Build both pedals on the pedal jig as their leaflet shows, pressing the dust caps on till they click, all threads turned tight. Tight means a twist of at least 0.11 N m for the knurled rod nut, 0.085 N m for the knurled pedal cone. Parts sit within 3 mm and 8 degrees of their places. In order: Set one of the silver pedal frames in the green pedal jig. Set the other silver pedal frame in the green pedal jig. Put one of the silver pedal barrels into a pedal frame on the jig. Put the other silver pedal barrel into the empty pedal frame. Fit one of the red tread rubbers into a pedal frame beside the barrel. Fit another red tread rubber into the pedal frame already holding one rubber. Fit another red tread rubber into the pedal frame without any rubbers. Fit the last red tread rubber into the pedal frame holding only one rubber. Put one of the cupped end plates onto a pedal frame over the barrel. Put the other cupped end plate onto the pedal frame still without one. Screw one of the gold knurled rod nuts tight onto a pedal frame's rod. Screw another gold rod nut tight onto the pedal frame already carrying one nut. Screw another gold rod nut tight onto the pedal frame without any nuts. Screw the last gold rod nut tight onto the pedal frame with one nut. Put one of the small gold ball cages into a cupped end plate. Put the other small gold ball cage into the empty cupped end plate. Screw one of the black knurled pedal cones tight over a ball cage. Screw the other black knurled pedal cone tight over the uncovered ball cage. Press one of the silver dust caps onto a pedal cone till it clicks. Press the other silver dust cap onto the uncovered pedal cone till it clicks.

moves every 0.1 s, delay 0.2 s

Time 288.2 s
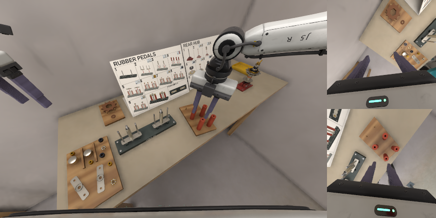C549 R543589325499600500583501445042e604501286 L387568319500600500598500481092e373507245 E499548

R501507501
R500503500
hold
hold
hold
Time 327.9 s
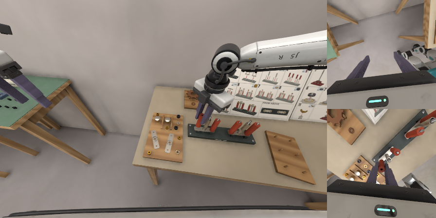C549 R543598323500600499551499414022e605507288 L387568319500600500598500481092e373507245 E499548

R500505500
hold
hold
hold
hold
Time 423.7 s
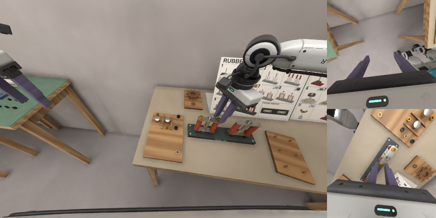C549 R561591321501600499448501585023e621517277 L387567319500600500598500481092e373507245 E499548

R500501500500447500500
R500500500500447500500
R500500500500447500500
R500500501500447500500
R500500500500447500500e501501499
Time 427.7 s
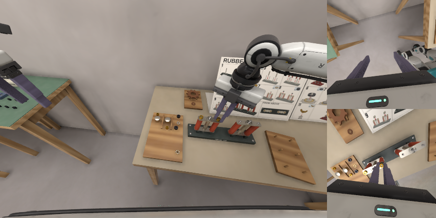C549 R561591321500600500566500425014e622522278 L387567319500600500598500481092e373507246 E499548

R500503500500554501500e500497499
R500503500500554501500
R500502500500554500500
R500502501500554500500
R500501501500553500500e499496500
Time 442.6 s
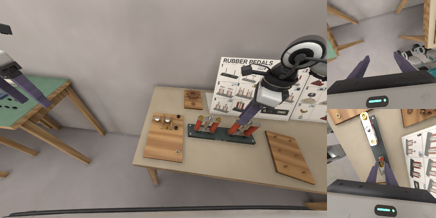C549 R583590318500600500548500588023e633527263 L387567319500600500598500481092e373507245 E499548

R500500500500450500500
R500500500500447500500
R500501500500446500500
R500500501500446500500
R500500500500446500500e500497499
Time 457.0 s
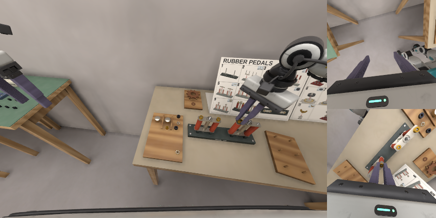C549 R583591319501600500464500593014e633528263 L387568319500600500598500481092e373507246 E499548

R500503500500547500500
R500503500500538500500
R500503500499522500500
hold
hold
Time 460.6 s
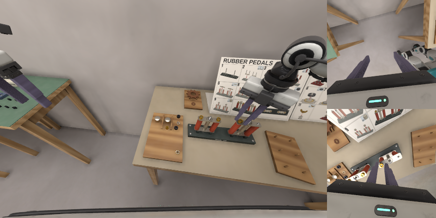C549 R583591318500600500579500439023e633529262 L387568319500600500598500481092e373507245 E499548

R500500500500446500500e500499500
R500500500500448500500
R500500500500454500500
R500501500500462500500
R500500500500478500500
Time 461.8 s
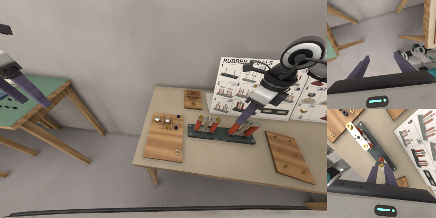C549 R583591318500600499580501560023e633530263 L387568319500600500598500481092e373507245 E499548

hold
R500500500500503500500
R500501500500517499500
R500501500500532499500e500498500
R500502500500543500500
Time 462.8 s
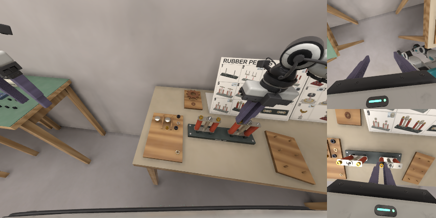C549 R583591319500600500595500470015e633530263 L387568319500600500598500481092e373507246 E499548

R500503500500554500500
R500503500500553500500
R500503500500553500500e501498498
R500503500500554500500
R500503500500554500500
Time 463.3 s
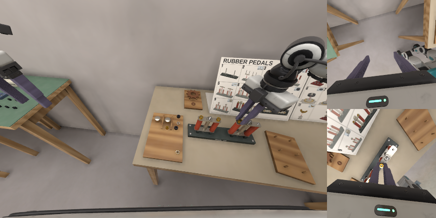C549 R583591319500600500523500403015e633529263 L387568319500600500598500481092e373507245 E499548

R500503500500554500500
R500503500500554500500
R500503500500554500500e501497498
R501503500500554500500
R501503500500553500500
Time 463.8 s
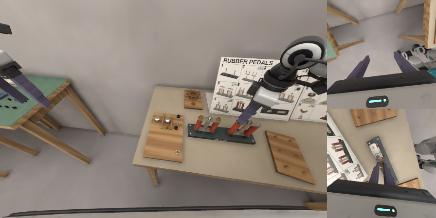C549 R583591319500600500427500431015e633529263 L387567319500600500598500481092e373507246 E499548

R500503500500553500500
R500503500500554500500
R500503500500554500500
R500503500500554500500
R500503500500554500500e500498500
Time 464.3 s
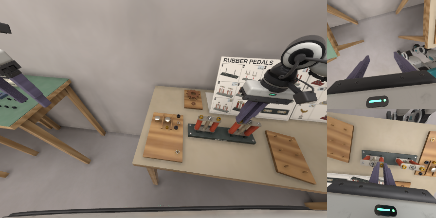C549 R583590319500600500404500527015e633528263 L387567319500600500598500481092e373506246 E499548

R500503500500554500500
R500503500500554500500
R500503500500554500500
R500503500500553500500e499498501
R500503500500552500500
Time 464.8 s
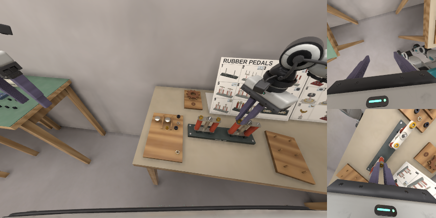C549 R583591319501600500475500597015e633528263 L387568319500600500598500481092e373507246 E499548

R500503500500547501500
R500503500500538501500
R500503500500522500500
hold
R500503500499501500500
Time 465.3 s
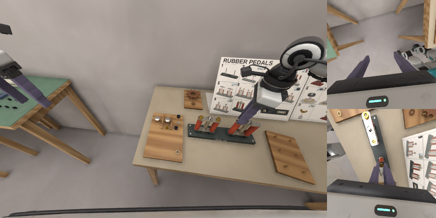C549 R583591319500600500556500583015e633528263 L387567319500600500598500481092e373507246 E499548

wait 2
R500501500500500500510
R500500500500500500508
hold
R500499500500496500500
R500499500500482500500
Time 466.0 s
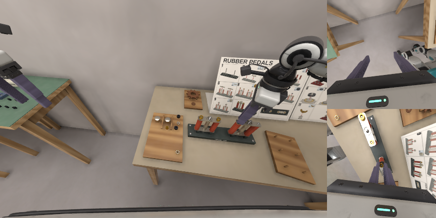C549 R583591318500600500559500581015e633528263 L387567319500600500598500481092e373507245 E499548

R500500500500467500500
R500501500500454500500e500499500
R500501500500447500500
R500500500500444500500
R501500500500443500500
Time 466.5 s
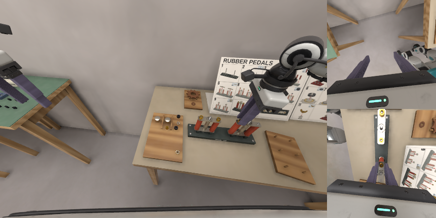C549 R583591318501600500516500599023e633528263 L387568319500600500598500481092e373507245 E499548

R501500500500443500500e500498499
R500500500500444500500
R499499500500444500500
R500500500500443500500
R500501500500443500500
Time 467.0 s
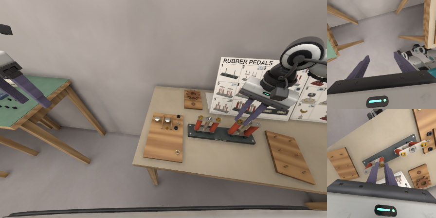C549 R583591319501600500420500560023e633528263 L387568319500600500598500481092e373507245 E499548

R500500500500443500500
R500500500500443500500e501498498
R500500500500444500500
R500500500500444500500
R500500500500443500500
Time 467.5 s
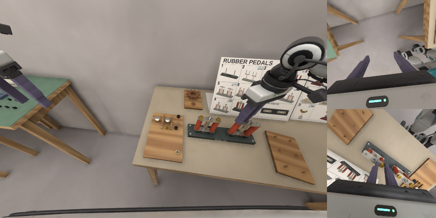C549 R583591318500600501410501456023e633528262 L387568319500600500598500481092e373507245 E499548

R500500500500443500500
R500501500500443500500e500497499
R500501500500443500500
R500499500500444500500
R500500500499444500500
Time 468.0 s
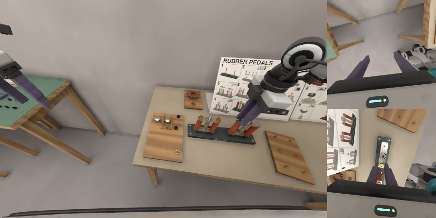C549 R583591318500600501498501400023e633528262 L387567319500600500598500481092e373507245 E499548

R500500500500443499500
R500500500500443500500
R500500500500445500500
R500500500500451500500e500498500
R500500500500460500500
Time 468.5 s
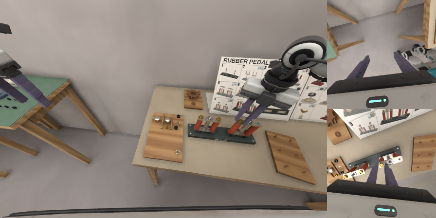C549 R583590318499600500588500452023e633529263 L387567319500600500598500481092e373507245 E499548

R500500500500477500500
R500501500500492499500
hold
R500500500500500500500
hold
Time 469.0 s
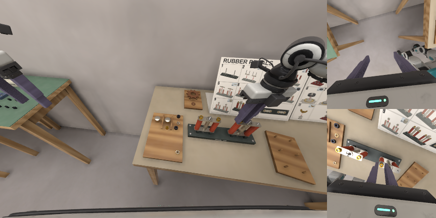C549 R583591318500600500600500509023e633529263 L387568319500600500598500481092e373507245 E499548

R500500500500501500477
hold
R500500500500500500500
hold
hold
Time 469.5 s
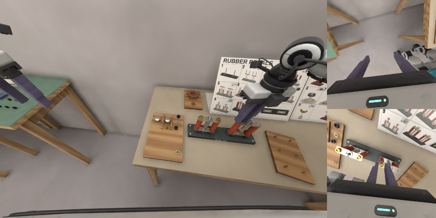C549 R583591318500600500600500509023e633529263 L387568319500600500598500481092e373507245 E499548

hold
R500500500500503500500
R500500500500517500500
R500501500500533500500
R500502500500545500500
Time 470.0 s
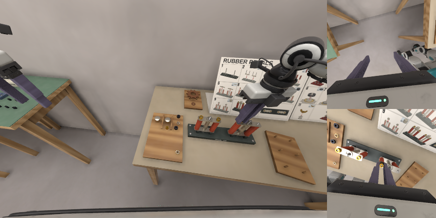C549 R583591318500600500600500507015e633529263 L387568319500600500598500481092e373507245 E499548

R500503500500553500500
R500503500500556500500e501498498
R500503500500557500500
R500503500500557500500
R500503500500556500500
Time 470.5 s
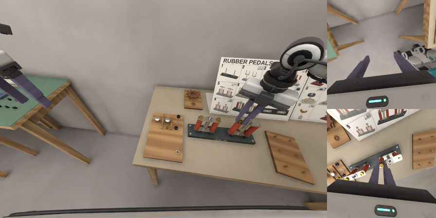C549 R583591319500600500570500429015e633529263 L387568319500600500598500481092e373507246 E499548

R501503500500556500500
R501503500500557500500e501498498
R501503500500557500500
R500503500500557500500
R501503500500557500500
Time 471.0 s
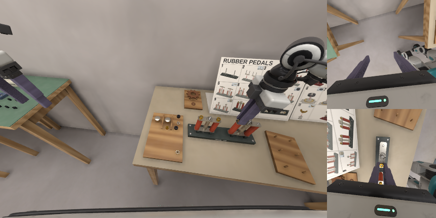C549 R583591319500600500469500405015e633529263 L387568319500600500598500481092e373507246 E499548

R501503500500557500500e501498498
R501503500500557500500
R500502500500557500500
R500502499500557500500
R500502499500557500500
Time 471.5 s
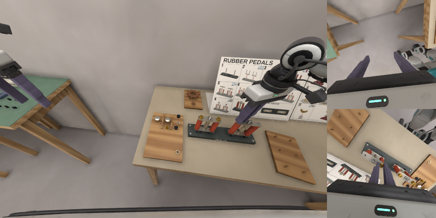C549 R583591319500600501401500484014e633528263 L387567319500600500598500481092e373507245 E499548

R500502500499557500500e499498502
R500502500499557500500
R500502500500557500500
R500501500500557500500
R500501500500557500500e501498498
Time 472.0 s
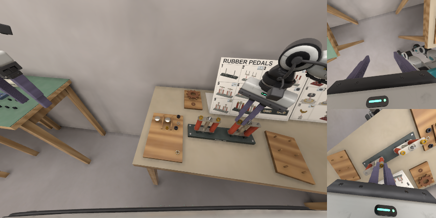C549 R583592319500600500449500586015e633529263 L387568319500600500598500481092e373507245 E499548

R500501500500556500500
R500501500500550500500
R500501500500541500500
R500501500500523500500
R500500500500508500500
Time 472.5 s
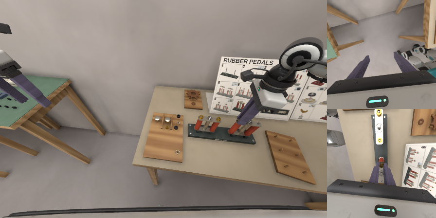C549 R583591318500600500539500592015e633528263 L387567319500600500598500481092e373507245 E499548

hold
hold
R500500500500500500513
hold
hold
hold
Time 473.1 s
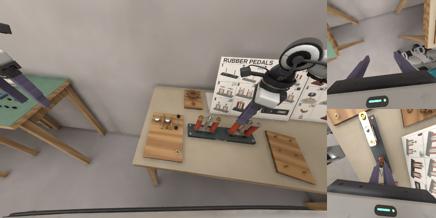C549 R583592318500600500557500582014e633528263 L387567319500600500598500481092e373507245 E499548

hold
hold
R500498500
R499488500500499500500
R497477500500496500500
R489474501500485500500
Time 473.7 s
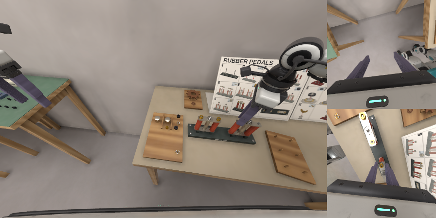C549 R583589318500600500557500582027e633527263 L387567319500600500598500481092e373507245 E499548

R479476502499472500500e490487516
R469483503499461500500
R462491504500453500500
R460498504500450500500
R461502505500450500500
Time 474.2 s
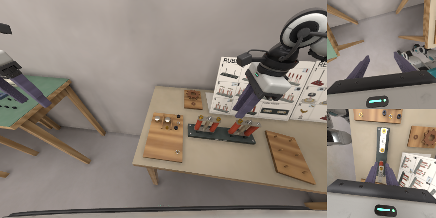C549 R572579319500600500511500599027e629523269 L387567319500600500598500481092e373507245 E499548

R462505505500450500500
R463507504500450501500e479499522
R465509504500450501500
R466509504500449501500
R466510504500449501500
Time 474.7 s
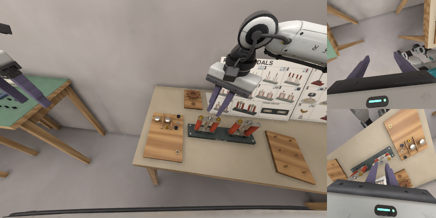C549 R550581322501600500424501565027e616522284 L387567319500600500598500481092e373507245 E499548

R466512504501450500500
R466513503501450500500
R466514503500450501500
R466516504500449501500e472506515
R466517504500449500500
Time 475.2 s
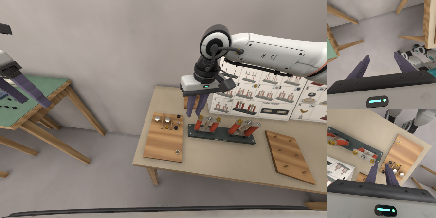C549 R531587323501600500404501473027e602525295 L387567319500600500598500481092e373507245 E499548

R466519504500450500500
R466522504500451501500
R469526503500458501500
R474527503500467500500
R484524502501480500500
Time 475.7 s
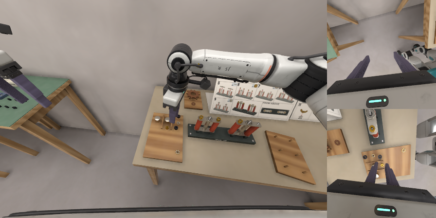C549 R512599325500600500466500406027e585530303 L387567319500600500598500481092e373507245 E499548

R494520501501492501500
R499512501
R500505500
R500501500
hold
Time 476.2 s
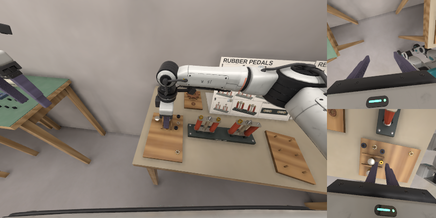C549 R506609326500600500491500400027e578537304 L387567319500600500598500481092e373507245 E499548

hold
R501504501500500500495
R502508501
R502513500
R501516500
R500514500
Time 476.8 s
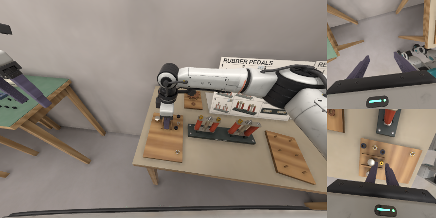C549 R506612326500600500491500400022e578539304 L387567319500600500598500481092e373507245 E499548

R500509500
hold
hold
hold
R500500500500500500478
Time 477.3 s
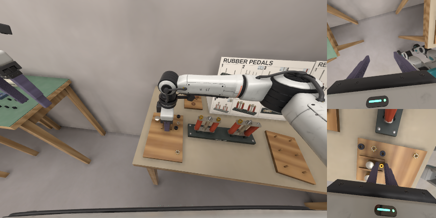C549 R507617326500600500491500400022e578541304 L387567319500600500598500481092e373507245 E499548

hold
hold
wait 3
R500494500
R500485500500499500500
R504472499500494500500
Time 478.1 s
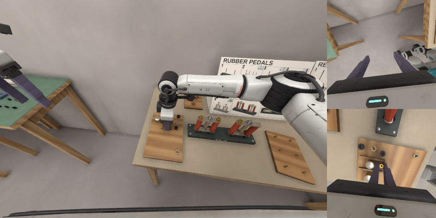C549 R507617326500600500491500400015e578541304 L387567319500600500598500481092e373507245 E499548

R512460498500486500500
R524455497499479500500
R537458496499473499500
R547464495499471499500
R553470494499470500500
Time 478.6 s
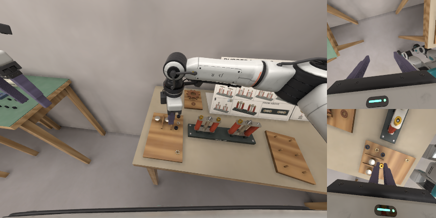C549 R512600325500600501511501401015e585532303 L387567319500600500598500481092e373507245 E499548

R556476493499470500500
R558481493499470499500e544492471
R559484493500470499500
R560488493500470499500
R561491493499470499500
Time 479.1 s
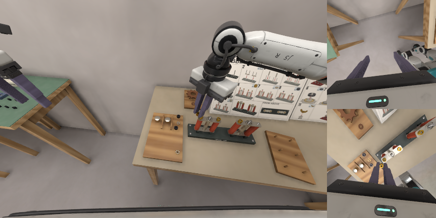C549 R545583322499600501568501427015e614526286 L387567319500600500598500481092e373507245 E499548

R561493494499470499500
R561495494500469499500
R561496493500469499500
R558498493500471499500
R552501495500473499500
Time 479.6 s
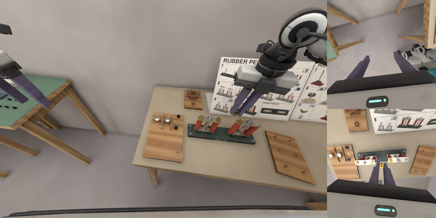C549 R579579319499600500597501477015e632529264 L387568319500600500598500481092e373507245 E499548

R539504496500479499500
R523507497500488499500
R511507499500495499500
R504505500
R500503500
